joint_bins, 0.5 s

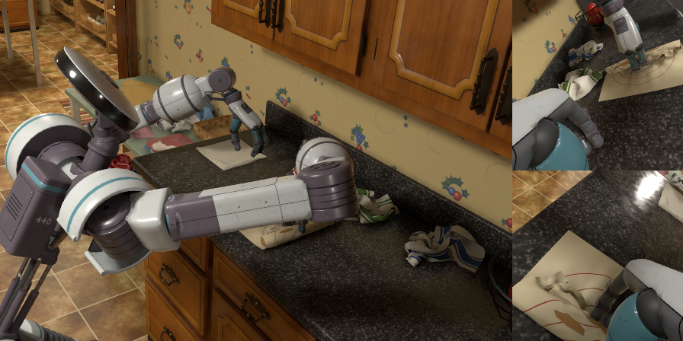R joints -33 137 57 105 114 -59 -38, 679 -166 945, 0 -36 -93, 3 93 -36, 32, tips 21 31 153, 30 83 154, 6 83 155. L joints 94 46 -42 99 88 -86 -20, 751 192 1036, 0 0 -100, -42 91 0, 45, tips 21 -26 153, 30 -91 155, 6 -91 154. Torso joints 381. Base. Camera -399 -1274 1957, 56 68 -47, 79 -61 6

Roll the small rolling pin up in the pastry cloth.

137 160 114 123 114 107 154 33 128 128 128 128 128 128 128 128 128 128 128 128 128 128 128 128 97 128 128 128 128 128 128 128 128 128 128 128 128 128
